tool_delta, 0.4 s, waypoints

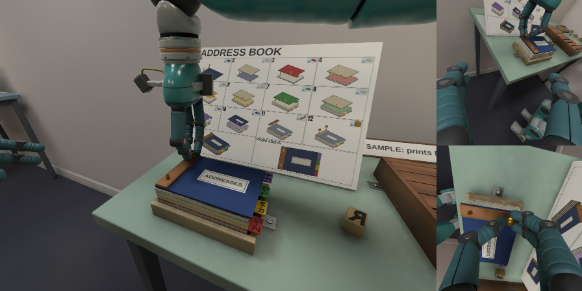R -54 149 277, 0 100 0, 17 0 98, 5, tips 0 -12 145, 12 9 146, -12 10 146. L -284 125 198, 79 43 44, 57 -26 -77, 126, tips 0 75 145, 12 -74 147, -12 -74 147. Base. Head 6 27. Camera 231, 0 45 89, 100 0 0

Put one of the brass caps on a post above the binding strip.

R501500500500500500501t500499500i500501500m500501500 L500500500 B500500500
